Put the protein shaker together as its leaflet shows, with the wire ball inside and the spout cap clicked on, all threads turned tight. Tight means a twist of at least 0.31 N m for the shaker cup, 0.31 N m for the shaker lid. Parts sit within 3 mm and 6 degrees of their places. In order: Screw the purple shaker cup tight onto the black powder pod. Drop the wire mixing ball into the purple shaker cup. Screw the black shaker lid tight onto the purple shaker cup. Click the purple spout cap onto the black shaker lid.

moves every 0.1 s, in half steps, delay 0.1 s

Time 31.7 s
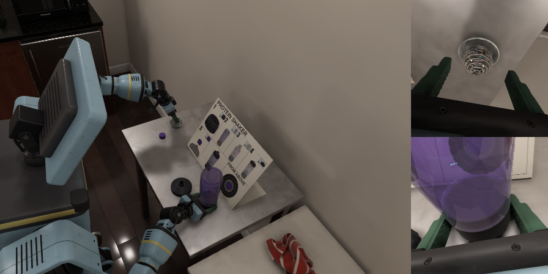C547 R532798435570538561566500425079e465778330 L486788553534592519452500587075e397720517

L512530506
L511526505
L505516504
L503506500
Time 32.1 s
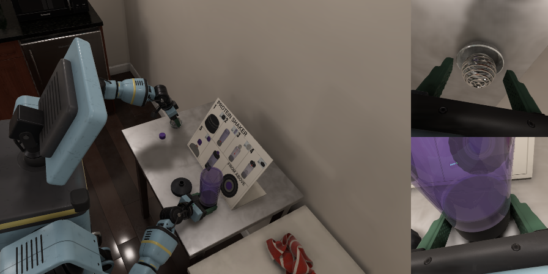C547 R532798435570538561566500425079e465778330 L488795554534592518452500588075e401723515

hold
hold
L500500500500500500469
hold
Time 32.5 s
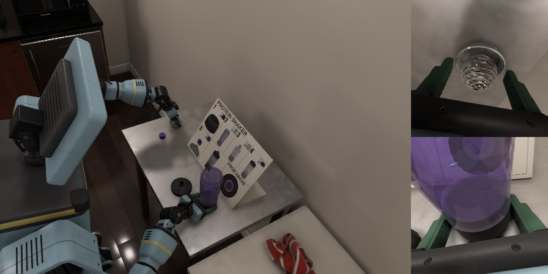C547 R532798435570538561566500425079e465778330 L488796554534592519452500588075e402724515

hold
hold
hold
hold
L498496501
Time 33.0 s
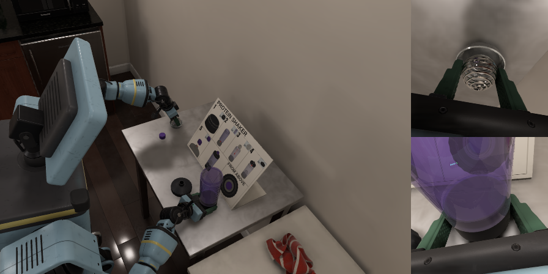C547 R532798435570538561566500425079e465778330 L488796554534592519452500588049e402724515

L500476500
L502450496500502500500
L508428477500506500500e488464511
L514416454500510503500
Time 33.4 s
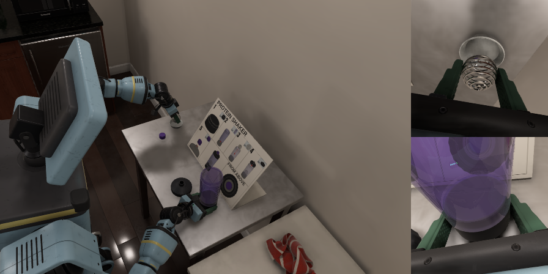C547 R532798435570538561566500425079e465778330 L488791553534592518452500588049e400721516

L521416429500510503500
L528424409500512503500
L532432396500512503500
L536440391500514503500
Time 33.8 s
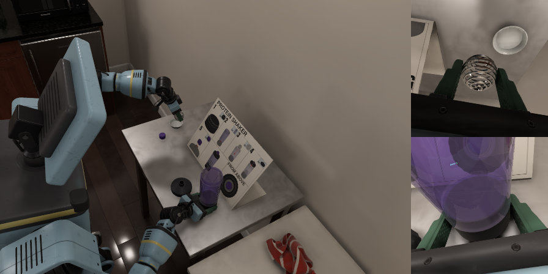C547 R532798436570538561566500425079e465777330 L494771537534593516460499592049e399714517

L538446387498514501500
L539450386498512501500
L539452386498512501500e552484487
L539456386500514503500e559482483
